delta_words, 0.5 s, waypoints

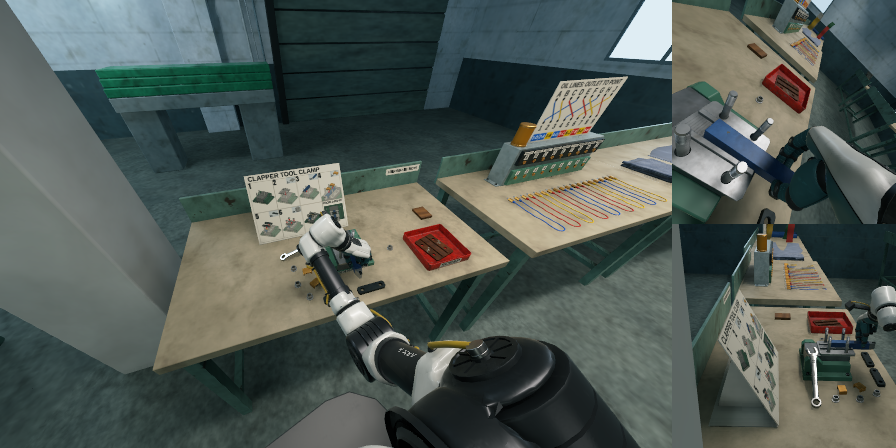R 69 612 512, 0 100 -1, 95 0 30, 20, tips 14 29 124, 23 64 125, 7 64 125, -10 40 61, -21 40 55. Base. Camera 1568, 0 65 76, 100 0 0

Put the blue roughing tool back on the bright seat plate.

R left 10 away 32 tipaway 0 close 15t502517495i499491497m499491496r500500497l500500498 B500500500
